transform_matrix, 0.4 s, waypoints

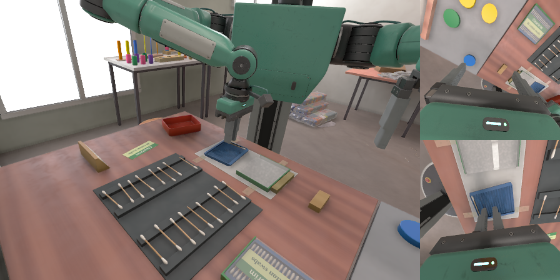R 393 -67 49, -1 -4 -100, 94 -35 0, 13. L 598 258 212, 0 0 -100, 0 -100 0, 110. Camera 946 56 351, -83 -28 -49, -35 94 6
right matrix: 0.352 0.936 -0.012 0.393 0.935 -0.352 -0.042 -0.067 -0.043 0.004 -0.999 0.049; gripper: 0.013
left matrix: 1.000 0.001 -0.001 0.598 0.001 -1.000 0.000 0.258 -0.001 0.000 -1.000 0.212; gripper: 0.110

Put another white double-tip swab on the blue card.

right matrix: 0.474 0.881 -0.001 0.530 0.881 -0.474 -0.009 -0.033 -0.008 0.004 -1.000 0.043
left matrix: 1.000 0.000 -0.001 0.598 0.000 -1.000 0.000 0.258 -0.001 0.000 -1.000 0.212
